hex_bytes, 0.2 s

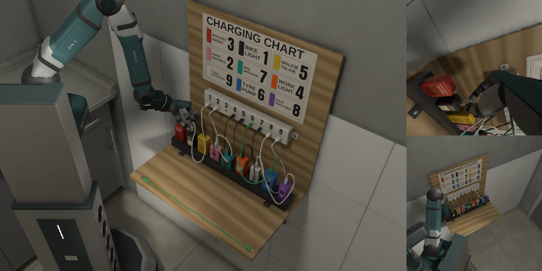R -49 1006 1161, 42 86 -29, 69 -10 71, 2, tips 16 34 125, 16 58 125, 7 45 66. Base. Camera 1989, 0 67 74, 100 0 0

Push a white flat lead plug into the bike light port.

81480183280F80F7FAFFF80280C7F78008008008008007F1800800800
